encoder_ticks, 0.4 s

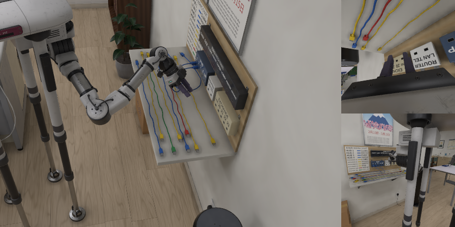R joints 95 68 -72 117 34 -95 61, 658 -414 938, 40 -59 -71, 83 55 1, 27. Torso joints 597. Base. Camera -211 -1331 1988, 47 55 -69, 81 -58 8
3131,2820,1224,3381,2439,964,2739,27,597,0,0,2048

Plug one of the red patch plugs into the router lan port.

3123,2821,1219,3335,2374,869,2856,27,597,0,0,2048
